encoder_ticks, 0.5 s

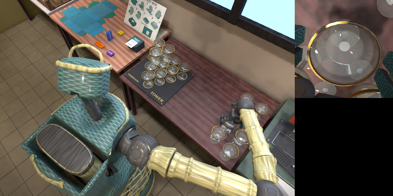R joints 128 80 40 112 92 76 6, 605 -534 100, 0 1 -100, 40 -92 -1, 112. Torso joints 569. Base. Camera -116 -419 1279, 42 33 -85, 57 -82 -3
3505,2953,2502,3317,3094,2912,2111,112,569,0,0,2048

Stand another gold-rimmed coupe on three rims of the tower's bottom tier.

3503,2953,2502,3316,3094,2909,2109,72,569,0,0,2048
